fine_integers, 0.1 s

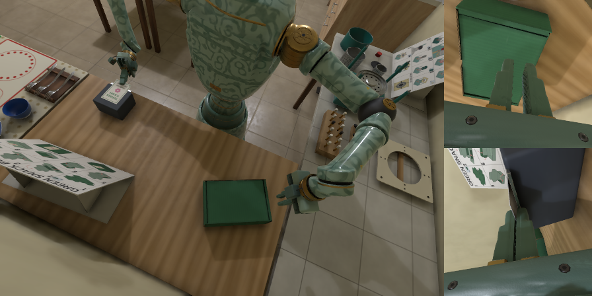R 357 -357 839, 85 51 -12, -12 -2 -99, 0. L 484 446 951, 14 -20 -97, 81 58 -1, 12. Base. Camera 747 296 1587, -44 -14 -89, -52 85 12
35709,-35711,83919,-14946,8966,-7343,14,48393,44560,95141,13363,25942,-1747,1200,0,0,0

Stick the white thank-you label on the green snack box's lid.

35750,-35710,85392,-15061,9037,-7289,0,48438,44522,95147,13365,25945,-1744,1200,-3,-4,-4
